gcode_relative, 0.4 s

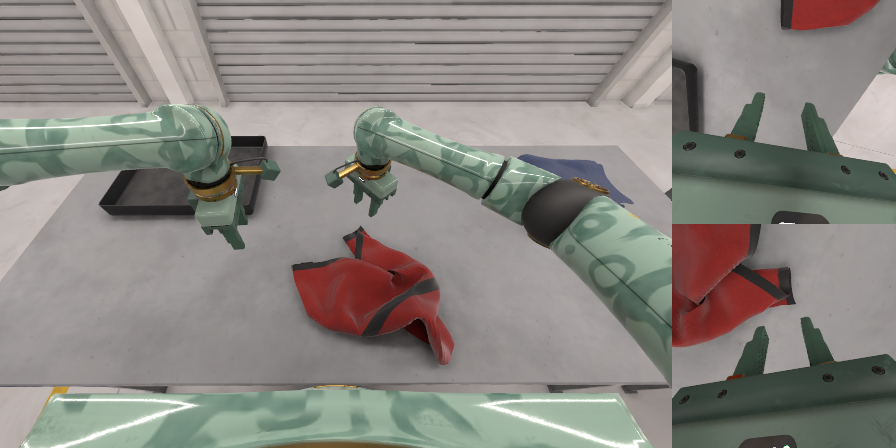R 521 -71 943, 7 0 -100, 77 64 5, 40. L 400 183 1008, -1 1 -100, -100 -9 1, 45. Base. Head 0 54. Camera 120 0 1422, 58 0 -81, 0 -100 0

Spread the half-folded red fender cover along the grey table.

T1 G91 G1 X-1.0 Y0.0 Z-36.3
T2 G91 G1 X0.2 Y0.0 Z-36.2
